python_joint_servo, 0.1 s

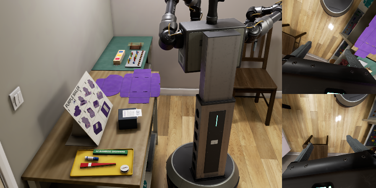R joints 126 64 -133 125 -74 7 146, 397 -433 195, 0 0 -100, 0 100 0, 110. L joints 136 -11 -130 101 -33 36 -156, 458 -29 290, 0 0 -100, 0 100 0, 110. Torso joints 743. Base. Camera -1505 594 1015, 86 -8 -50, -12 -99 -5
right.servo_j([2.201, 1.120, -2.313, 2.183, -1.291, 0.121, 2.552])
right.gripper.move(0.110)
left.servo_j([2.375, -0.193, -2.267, 1.757, -0.583, 0.635, -2.722])
left.gripper.move(0.110)
torso.move(0.743)
base.move(0.000, 0.000, 0.000)

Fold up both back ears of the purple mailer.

right.servo_j([2.208, 1.128, -2.313, 2.195, -1.296, 0.119, 2.557])
left.servo_j([2.381, -0.191, -2.261, 1.768, -0.584, 0.630, -2.714])
base.move(0.041, 0.000, 0.001)
